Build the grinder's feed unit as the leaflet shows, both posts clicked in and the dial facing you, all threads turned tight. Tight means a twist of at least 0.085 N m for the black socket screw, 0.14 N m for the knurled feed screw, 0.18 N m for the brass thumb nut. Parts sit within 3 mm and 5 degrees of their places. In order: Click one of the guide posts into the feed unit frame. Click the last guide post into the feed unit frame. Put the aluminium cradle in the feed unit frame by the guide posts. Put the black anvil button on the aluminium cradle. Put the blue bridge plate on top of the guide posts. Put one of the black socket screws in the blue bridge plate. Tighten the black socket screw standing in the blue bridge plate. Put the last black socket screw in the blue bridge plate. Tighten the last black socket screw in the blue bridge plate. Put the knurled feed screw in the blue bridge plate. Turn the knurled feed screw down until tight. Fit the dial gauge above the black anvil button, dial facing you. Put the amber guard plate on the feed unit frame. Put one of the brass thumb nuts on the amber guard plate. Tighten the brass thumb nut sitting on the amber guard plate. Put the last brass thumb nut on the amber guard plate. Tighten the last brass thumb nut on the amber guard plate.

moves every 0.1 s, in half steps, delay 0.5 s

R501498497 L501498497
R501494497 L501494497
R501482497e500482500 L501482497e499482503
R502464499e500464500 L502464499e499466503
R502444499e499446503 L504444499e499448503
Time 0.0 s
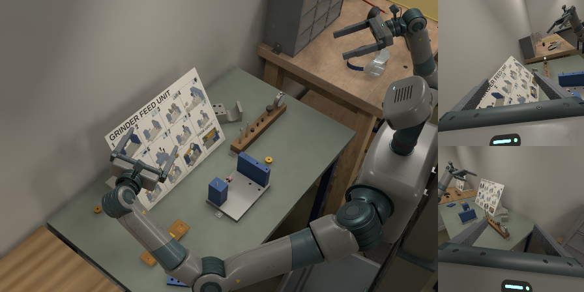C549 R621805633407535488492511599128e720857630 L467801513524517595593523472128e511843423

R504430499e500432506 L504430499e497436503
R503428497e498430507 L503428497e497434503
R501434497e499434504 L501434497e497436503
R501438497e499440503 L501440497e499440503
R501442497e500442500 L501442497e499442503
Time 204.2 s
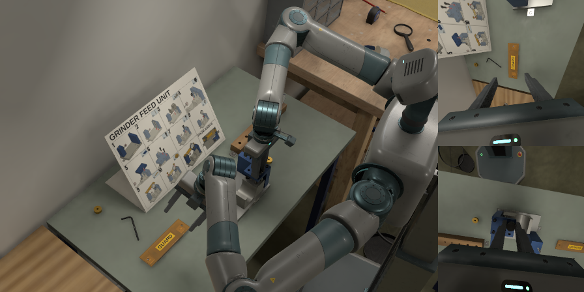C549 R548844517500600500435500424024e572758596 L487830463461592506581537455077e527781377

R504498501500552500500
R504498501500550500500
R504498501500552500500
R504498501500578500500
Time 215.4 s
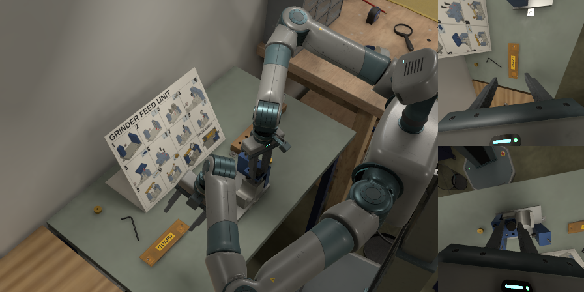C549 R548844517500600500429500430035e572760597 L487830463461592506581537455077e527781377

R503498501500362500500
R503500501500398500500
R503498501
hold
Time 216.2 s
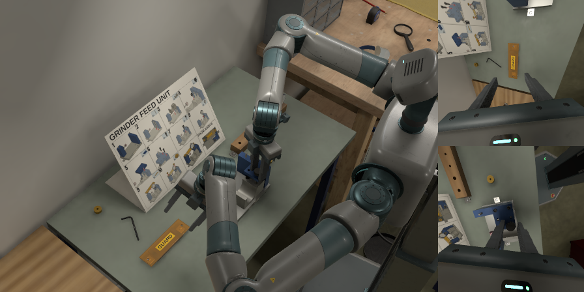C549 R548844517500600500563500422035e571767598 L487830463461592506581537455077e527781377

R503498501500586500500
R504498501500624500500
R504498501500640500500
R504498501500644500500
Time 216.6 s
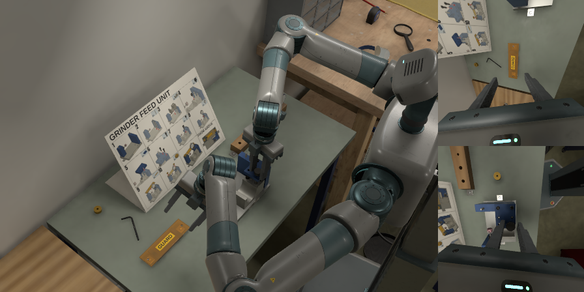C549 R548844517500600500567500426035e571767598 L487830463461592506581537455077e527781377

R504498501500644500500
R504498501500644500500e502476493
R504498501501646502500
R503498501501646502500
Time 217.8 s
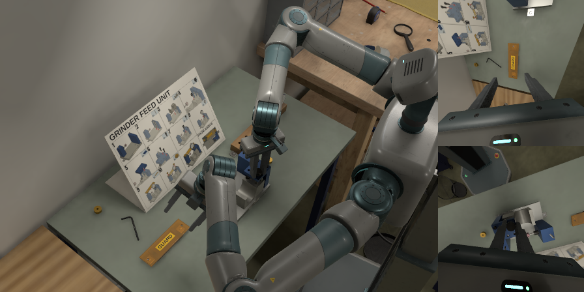C549 R548844517500600500405500467024e572757596 L487830463461592506581537455077e527781377

R504498501501604502500
R504498501501628502500
R504498501501640502500
R504498501501644502500e505464484
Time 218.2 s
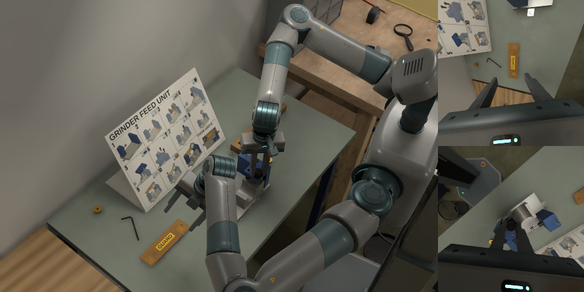C549 R548844517500600500400500496024e573755595 L487830463461592506581537455077e527781377

R504498501501644502500
R504498501501646502500
R504498501500646500500e507460477
R504498501500646500500
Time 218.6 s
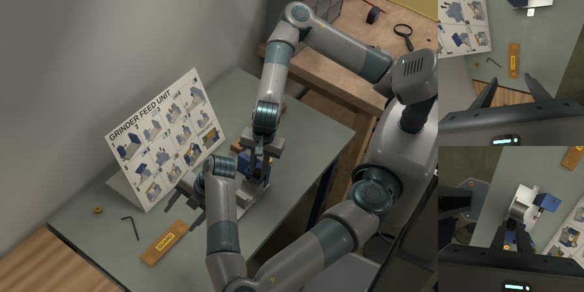C549 R548844517500600500411500545024e573752594 L487830463461592506581537455077e527781377

R504498501500644500500
R504498501500644500500
R504498501502646499500
R504498501502646499500
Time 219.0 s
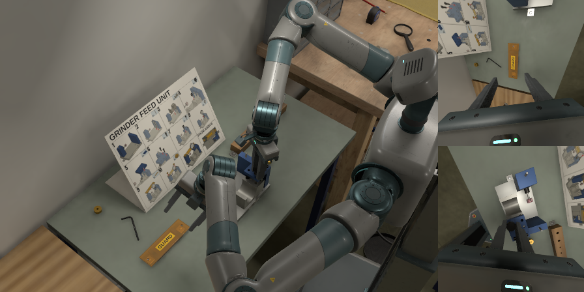C549 R548844517500600500478500598024e575746591 L487830463461592506581537455077e527781377

R504498501500632500500
R504498501500558500500
R504498501502474499511e496508501
R504498501502404499500
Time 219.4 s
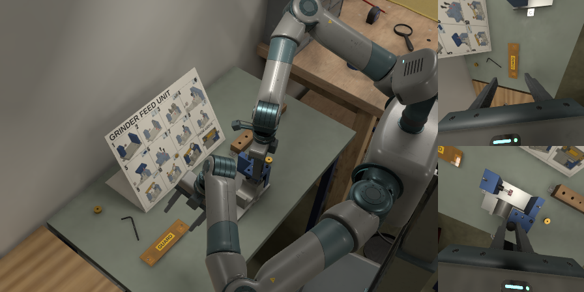C549 R548844517500600500544500590024e576740589 L487830463461592506581537455077e527781377

R504498501500370500500
R503498501500358500500
R503498501500356500500
R503498501500356500500e488546521
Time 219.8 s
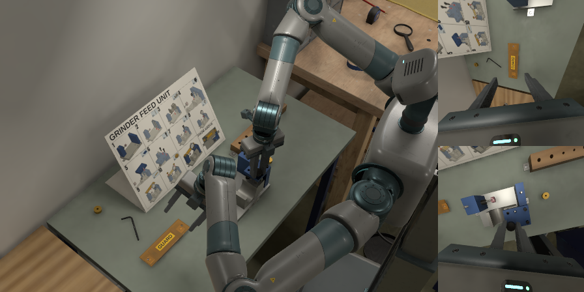C549 R548844517500600500584500554035e577734585 L487830463461592506581537455077e527781377

R503500501500356500500
R503498501500354500500
R503498501500354500500
R503498501500354500500e490542514
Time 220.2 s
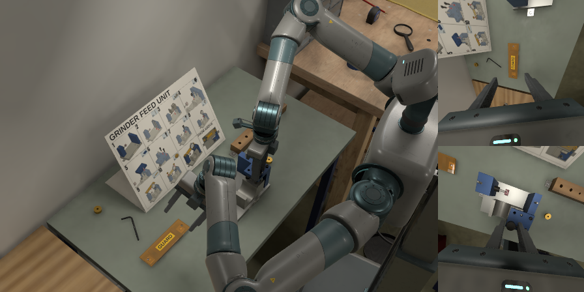C549 R548844517500600500528500596035e575741589 L487830463461592506581537455077e527781377

R502498499500356500500
R503500501500356500500
R502498499500356500500e493534511
R504500501500354500500
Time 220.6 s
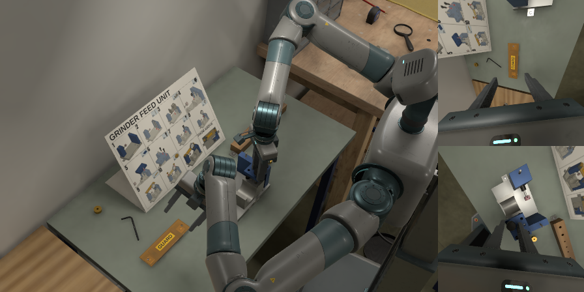C549 R548844517500600500452500588035e574748592 L487830463461592506581537455077e527781377

R503498501500354500500
R504500501500354500500
R503498501502354499500e495528504
R503498501502354499500
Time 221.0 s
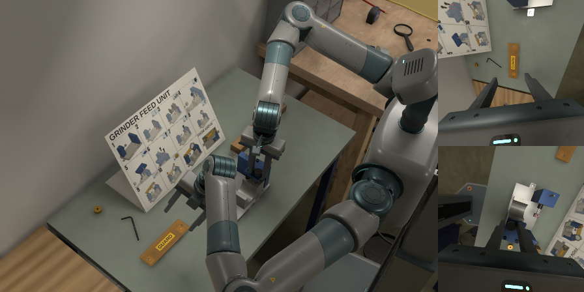C549 R548844517500600500404500529035e573754595 L487830463461592506581537455077e527781377

R503498501502354499500
R502498499500356500500
R502498499499356498500e495526504
R504500501499356498500
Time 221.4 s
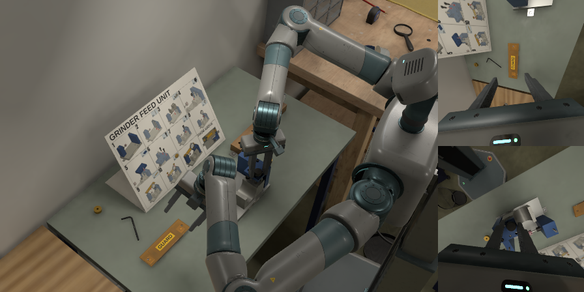C549 R548844517500600500408500462035e572757596 L487830463461592506581537455077e527781377

R503498501500354500500
R504498501500354500500
R503498501500362500500
R503498501500398500500e497514499
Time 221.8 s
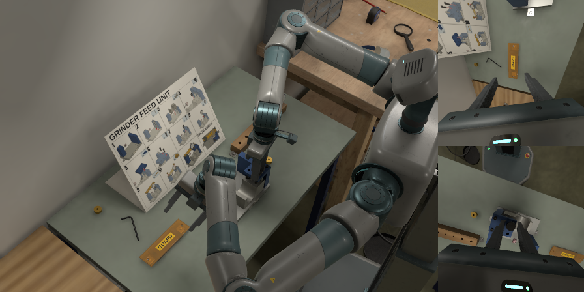C549 R548844517500600500461500408035e572761597 L487830463461592506581537455077e527781377

hold
hold
hold
hold
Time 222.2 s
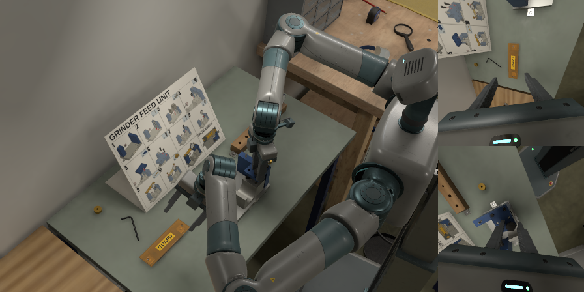C549 R548844517500600500546500411035e571766598 L487830463461592506581537455077e527781377

hold
R504500501500542500465
R504500501501586502500
R504498501501624502500e501484496
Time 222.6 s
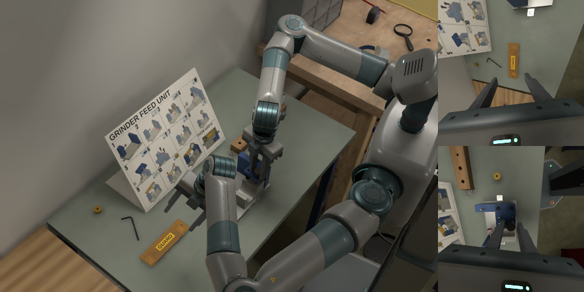C549 R548844517500600500567500426035e571767598 L487830463461592506581537455077e527781377

R504498501501638502500
R504498501500644500500e502476493
R504498501500644500500
R503498501501646502500
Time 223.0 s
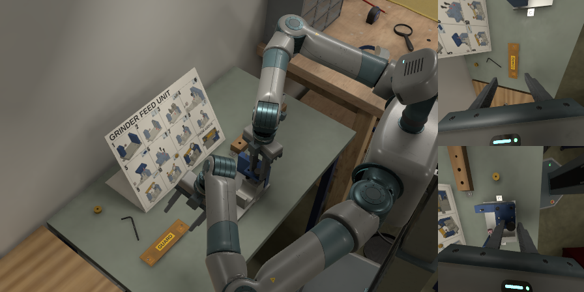C549 R548844517500600500560500420025e571767598 L487830463461592506581537455077e527781377

R503498501501646502500
R503498501501646502500e501476491
R503498501500646500500
R503498501500646500500
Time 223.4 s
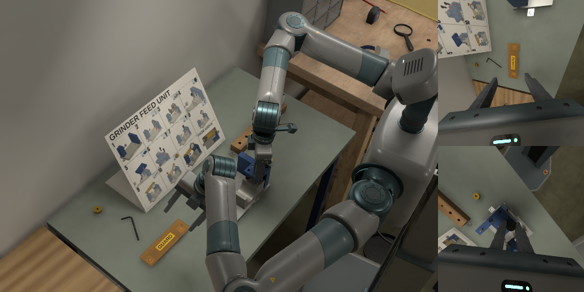C549 R548844517500600500482500402024e572763597 L487830463461592506581537455077e527781377

R504498501500646500500e503472489
R504498501501644502500
R504498501501644502500
R504498501500644500500e504468486
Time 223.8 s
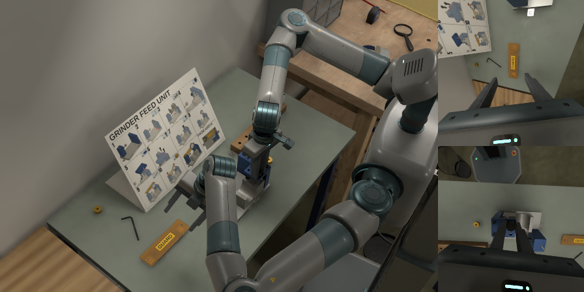C549 R548844517500600500418500443024e572759596 L487830463461592506581537455077e527781377

R504498501500646500500
R504498501500646500500
R504498501500646500500
R504498501500646500500e506462481
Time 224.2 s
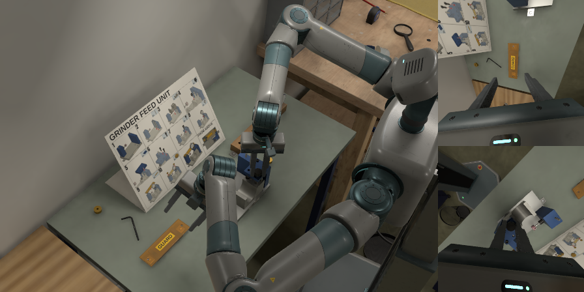C549 R548844517500600500400500508024e573756595 L487830463461592506581537455077e527781377

R504498501500646500500
R504498501501646502500
R504498501501642502500
R503498501500478500500
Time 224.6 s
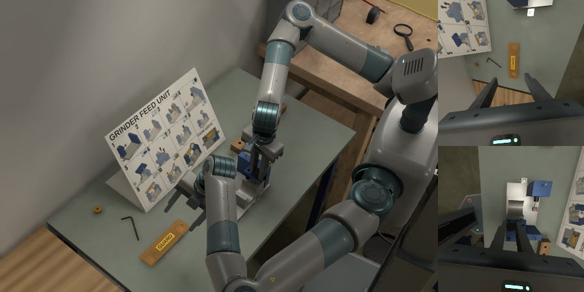C549 R548845517500600500435500576024e573751593 L487830463461592506581537455077e527781377

hold
hold
hold
hold
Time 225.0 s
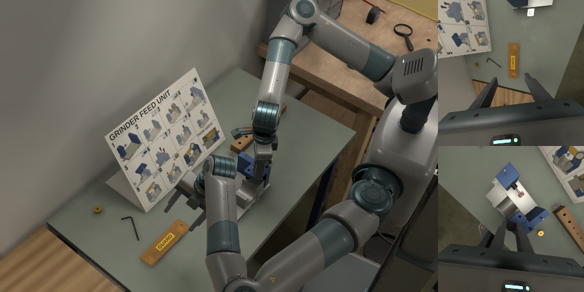C549 R548845517500600500515500599025e575743590 L487830463461592506581537455077e527781377

R500498500500506500500
R500498500500528500500
R500498500500542500500e501488491
R500498500500550500500
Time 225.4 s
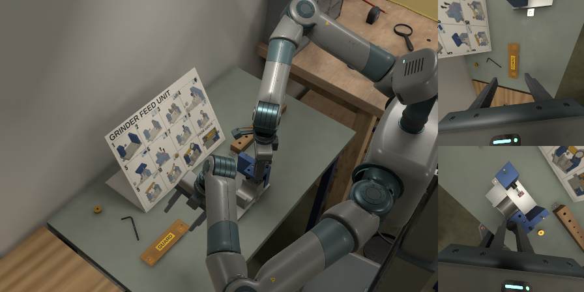C549 R548845517500600500493500600025e575745591 L487830463461592506581537455077e527781377

R500498500500552500500
R500498500501550502500
R500498500501538502500
hold
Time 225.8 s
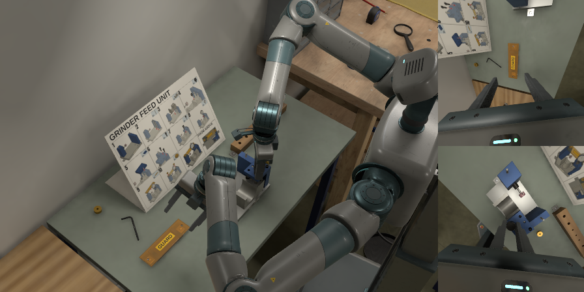C549 R548845517500600500496500600025e574745591 L487830463461592506581537455077e527781377

hold
hold
hold
hold
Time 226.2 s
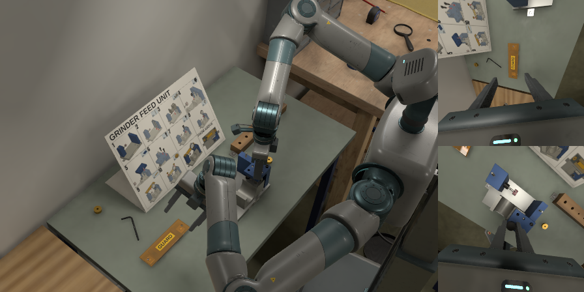C549 R548845517500600500524500597025e575742589 L487830463461592506581537455077e527781377

R501498502498502501514
hold
hold
hold
R503486501
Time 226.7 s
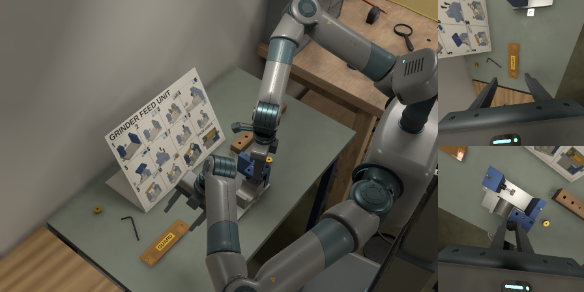C549 R548845517500600500528500596025e575742589 L487830463461592506581537455077e527781377

R504466505501500502500
R508444523501502504503
R515432552503506508500
R524442585503510514505
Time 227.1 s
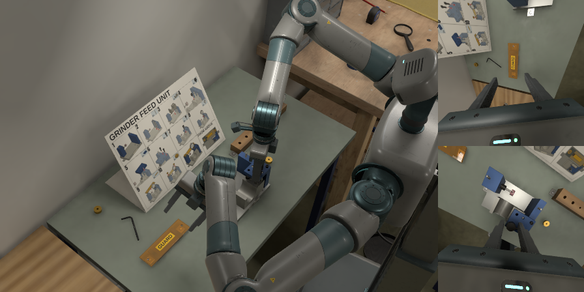C549 R547845517500600500529500596039e575742590 L487830463461592506581537455077e527781377

R530464614502512518500
R534490632501514523505e586468604
R537504642501514523500
R538512643503516522504
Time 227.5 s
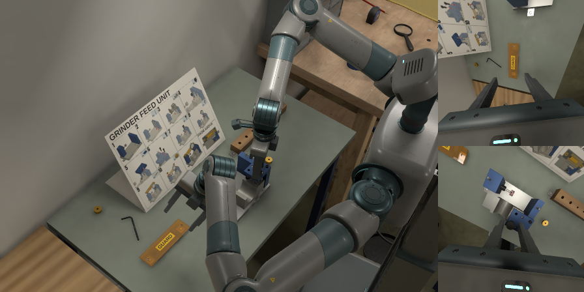C549 R547841518499600500529501596042e577740591 L487830463461592506581537455077e527781377

R538514643503516520500
R538514643504516518505e600512603
R538514643506516517500e605516600
R540514645507516515505e609520592
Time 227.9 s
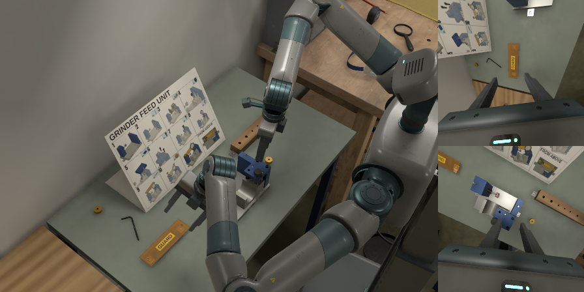C549 R552834536489599501535503594052e592732608 L487830463461592506581537455077e527781377

R542514644508516512500e612526587
R541514647510516509505e614530582
R541514647511516509500
R541514647511516509504e618554576
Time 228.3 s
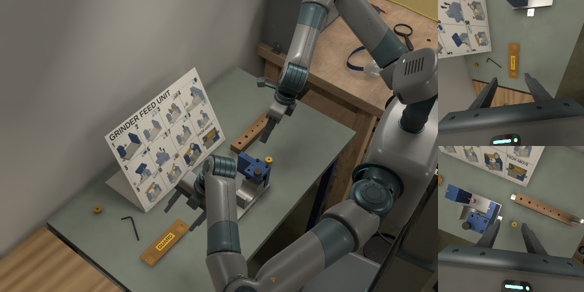C549 R556836555479598503542506591061e603732622 L487830463461592506581537455077e527781376

R543514646513518506500e622576579
R542516644513518506504e618586570
R540518638512516504500e616596562
R536526619512514504500e596586548
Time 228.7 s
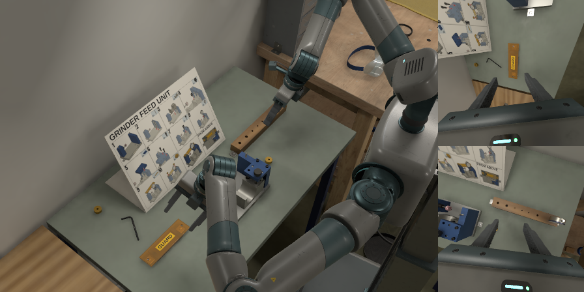C549 R563839580472596509550506587071e626737639 L487830463461592506581537455077e528781376

R527536586e563566530
R518538553507508502500
R508534525
R505522509
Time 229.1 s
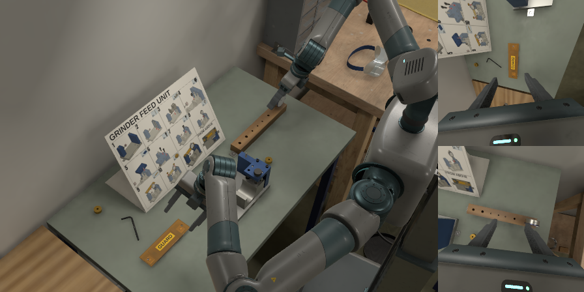C549 R568841600470594516556504583079e641746648 L487830463461592506581537455077e528781376

R503512501
hold
hold
hold
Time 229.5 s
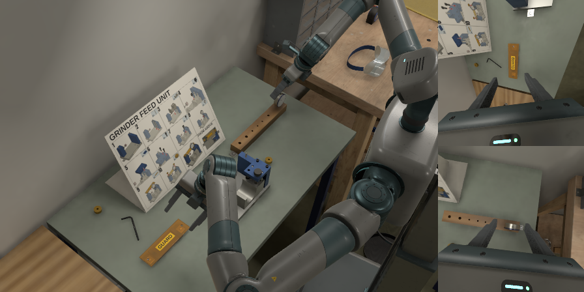C549 R573847617469592523561501579079e654758655 L488830463461592505581537455077e527781376

hold
R504518499
R505538496500498500491
R505554496e488544508
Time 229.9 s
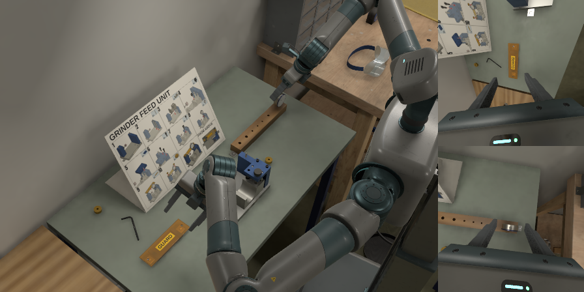C549 R573849617469592524562500579079e653759655 L487830463461592506581537455077e527781376

R505556496500500500497e486544509
R504546499e490536508
R504532499e491522503
R502518499
hold
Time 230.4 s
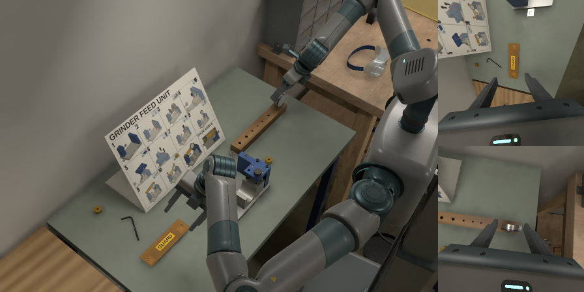C549 R573851617470592524562500579070e653761655 L487830463461592506581537455077e527781376

hold
R502498499500500500483
hold
hold
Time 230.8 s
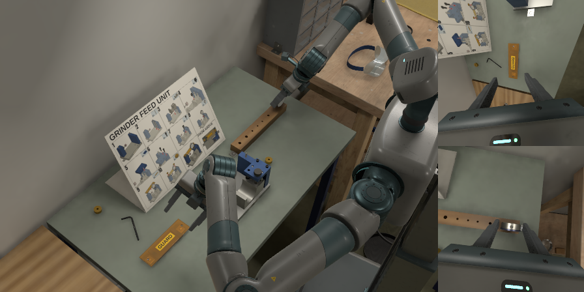C549 R573859617470592524562500579067e651767656 L487830463461592505581537455077e527781376

hold
R502498499500500500492
hold
hold
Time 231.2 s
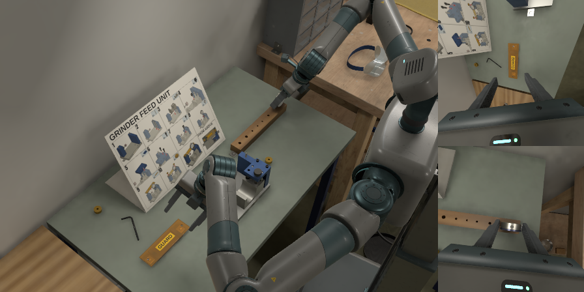C549 R573860617470592524562500579056e650767656 L487830463461592506581537455077e527781376

R502476499
R502452499
R501416496e520456497
R501392489e518440492
R492378471e497426484
R485378448500500500500e473418475
R473394420e434416465
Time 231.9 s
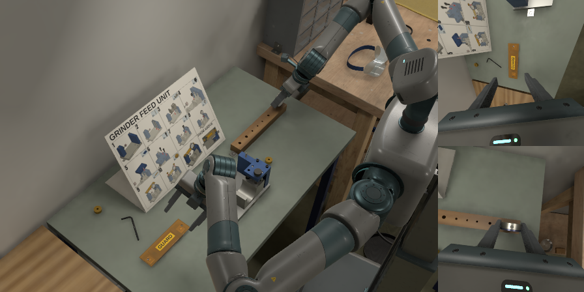C549 R573859617470592524562500579055e650767656 L487830463461592505581537455077e527781376

R465418396e400420453
R461444378e375428443
R457464367e359436431
R456476363e356446422
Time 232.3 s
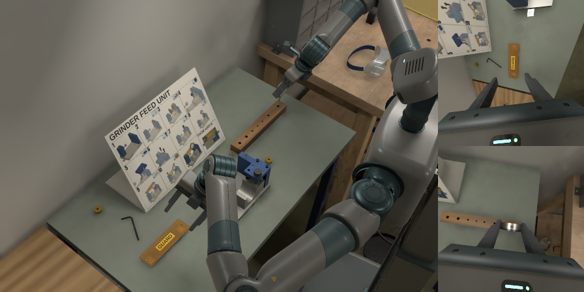C549 R573843615469592524562500579055e653759655 L488830463461592505581537455077e527781376

R455482361497498499500e357454413
R455484361e363460407
R455484361e371464400
R456484363e380468393
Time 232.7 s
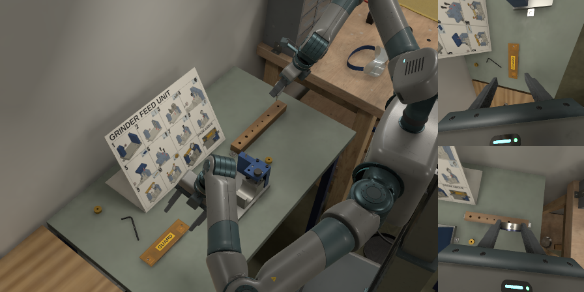C549 R566830597470592524562500579055e635744646 L487830463461592505581537455077e527781376

R456484363498500501500e387474388
R456482363e395478383
R456482363e403482381
R456484363497500499500e412486378
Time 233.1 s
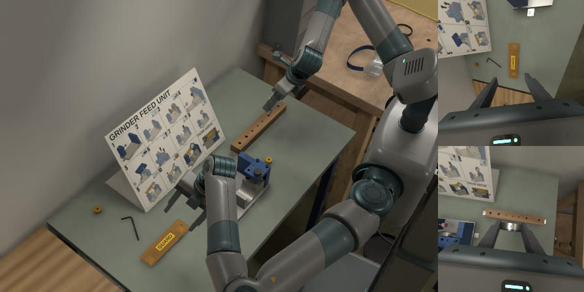C549 R558828575470593524561500579055e613736631 L487830463461592505581537455077e527781376

R456484363
R457484365
R459488370
R467506395
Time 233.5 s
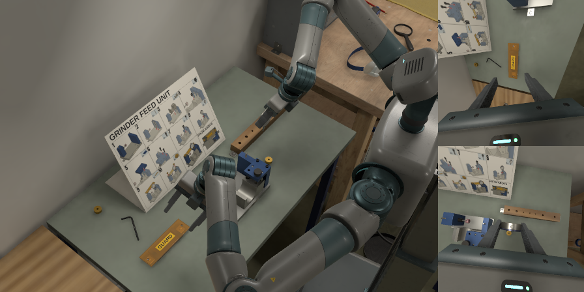C549 R551825554471593523562500579055e596732613 L487830463461592505581537455077e527781376

R477526425
R490536457
R496536482
R502530493
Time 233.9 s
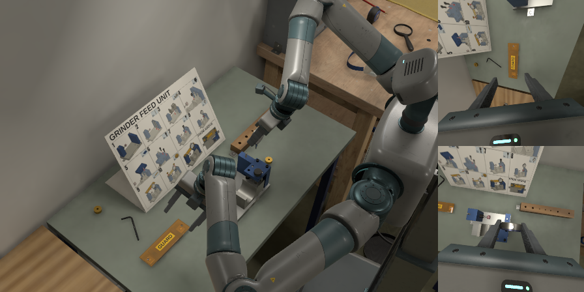C549 R544823532472593523562499579055e584730593 L487830463461592505581537455077e527781377

R504522499
hold
R503506501
R503500501
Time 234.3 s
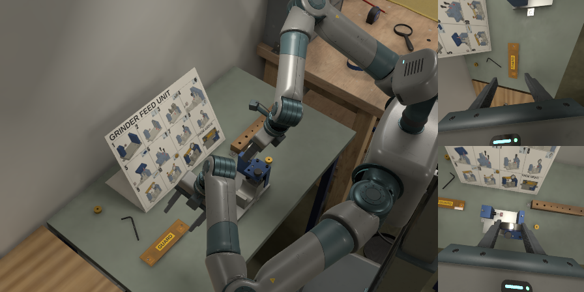C549 R540827523471593523562500579055e578733585 L487830463461592506581537455077e527781377

hold
hold
R503498501
R503502503
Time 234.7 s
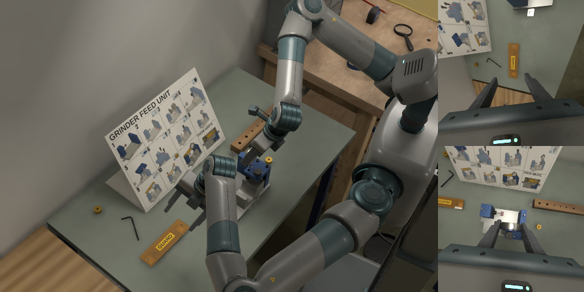C549 R540831522471593522562500579055e576735584 L487830463461592506581537455077e527781377

R503506503499500503500
R503510503
R503512503
R503512501
R503512501e494506496
R503512501e494506496
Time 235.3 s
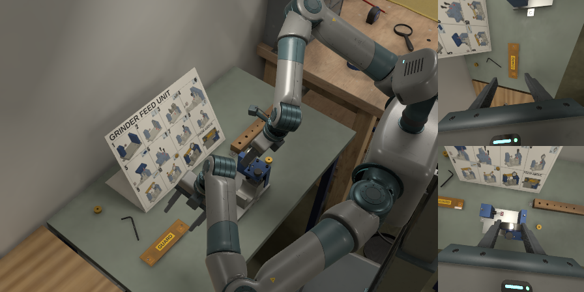C549 R540831522471593522562500579055e576736584 L487830463461592506581537455077e527781377

R503512501e494506496
R504512501
R504512501
R504512501
